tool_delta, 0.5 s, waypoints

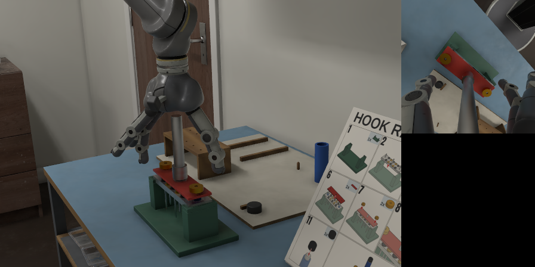R -64 391 1065, 0 100 0, -91 0 41, 143, tips 0 -85 177, 30 124 157, 0 81 179, -30 125 157. Base. Camera 540, -2 31 95, 100 5 0

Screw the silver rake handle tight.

R500500500500500500468t500515499i500501500m500480500r500500501 B500500500
